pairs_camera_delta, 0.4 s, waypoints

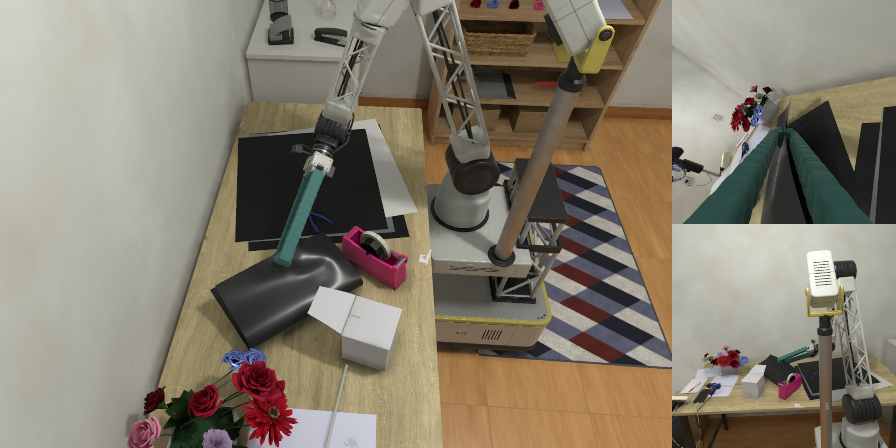R -145 90 1358, -33 91 -25, -37 12 92, 1. Camera 1206, 0 -65 -76

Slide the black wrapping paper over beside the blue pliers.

position x=-28 y=-3 z=+51 rotation rx=-11.6 ry=+6.8 rz=-5.5 grip=-1
